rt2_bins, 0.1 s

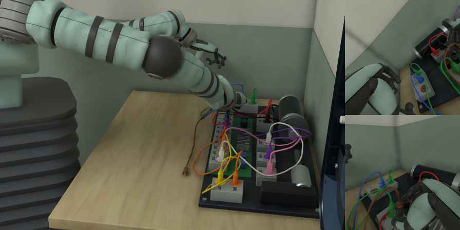R 615 -100 920, 5 74 -67, 100 -6 0, 3, tips 15 27 91, 15 47 92, 5 38 53. L 623 49 985, 18 -7 -98, -95 25 -19, 29, tips 13 -11 91, 13 -68 91, 5 -36 62. Base. Camera -18 -1310 1484, 32 86 -40, 94 -35 1

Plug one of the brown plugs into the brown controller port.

0 128 128 128 128 128 128 254 128 128 128 128 128 128 128 128 128 128 128 128 128 128 128 163 128 128 128 128 128 128 128 128 128 128 128 128
